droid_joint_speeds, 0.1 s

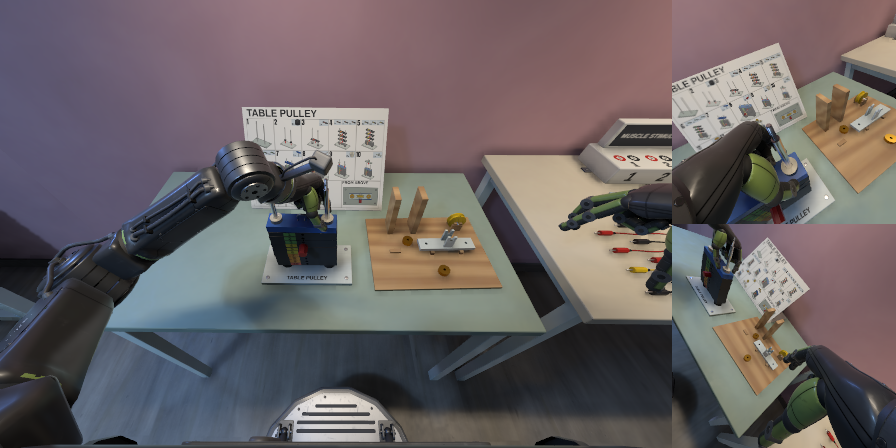R joints 75 112 -57 125 111 -65 -9, 312 -399 283, 1 0 -100, 91 42 1, 96, tips 15 -12 123, 23 105 124, 6 100 125, -10 40 66, -21 39 59. L joints 59 31 -53 117 50 -84 67, 464 22 191, -10 -36 -93, -99 16 4, 23, tips 15 -20 125, 15 -74 125, 6 -43 74, -10 -40 66, -21 -39 60. Torso joints 337. Base. Head 0 49. Camera 99 -2 583, 66 0 -75, 0 -100 0

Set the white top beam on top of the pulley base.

[-0.05, -0.05, 0.04, 0.02, -0.09, 0.02, 0.17, 0.02, -0.001, 0.052, 0.010, 0.007, -0.072, 0.011, -0.006, -0.131, 0.001, 0.000, 0.000, 0.000, 0.000, 0.000, 0.000, 0.02, 0.00, 0.01, 0.02, 0.02, -0.03, 0.01, 0.76, 0.000, 0.000, 0.000, 0.000, 0.000, 0.000, 0.000, 0.000, 0.000, 0.000, 0.000, 0.000, 0.000, 0.000, 0.000, 0.000, 0.000, 0.000, 0.00, 0.00, 0.00]
